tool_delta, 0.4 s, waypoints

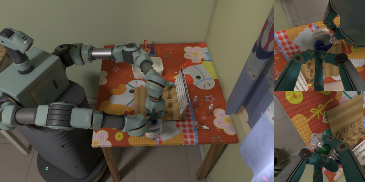R -10 967 557, 7 89 45, 76 -35 55, 29, tips 0 29 103, 18 5 151, -19 5 151. L 58 914 591, 0 100 0, -95 0 -31, 0, tips 0 3 145, 5 -5 146, -5 -5 145. Base. Camera 1102, -2 77 64, 100 3 0

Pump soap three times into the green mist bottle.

R499499502500500500486t500500498i482497493m518497494 L500500518499500500562t500463467i459526447m540525449 B500500500
